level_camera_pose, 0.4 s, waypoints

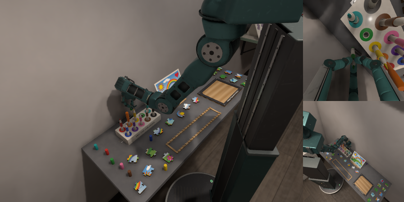R -177 763 883, -10 99 12, -41 7 -91, 6, tips 0 -12 151, 9 5 152, -10 6 152. Base. Camera 873, -4 64 77, 100 7 0
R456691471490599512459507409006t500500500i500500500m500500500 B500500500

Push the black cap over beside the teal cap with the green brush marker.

R453691468491599510459505409000t500511494i487491491m513491491
